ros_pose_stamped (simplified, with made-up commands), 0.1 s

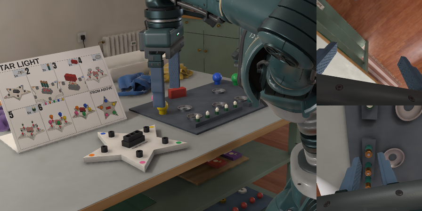R 171 -555 86, 0 0 -100, 94 -34 0, 30. L 268 318 329, 0 0 -100, 0 100 0, 110. Base. Camera 71 1070 562, 26 -91 -32, -96 -26 -5
right_pose: {position: {x: 0.1709, y: -0.5553, z: 0.0856}, orientation: {x: -0.819, y: -0.574, z: 0.000, w: 0.002}}
right_gripper: {position: 0.0301}
left_pose: {position: {x: 0.2685, y: 0.3183, z: 0.3289}, orientation: {x: 0.000, y: 1.000, z: 0.000, w: 0.000}}
left_gripper: {position: 0.1100}
base: {forward: 0.0000, left: 0.0000, turn_left: 0.000}

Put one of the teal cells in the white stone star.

right_pose: {position: {x: 0.1707, y: -0.5539, z: 0.0786}, orientation: {x: -0.819, y: -0.574, z: 0.000, w: 0.002}}
base: {forward: -0.0001, left: 0.0000, turn_left: 0.000}
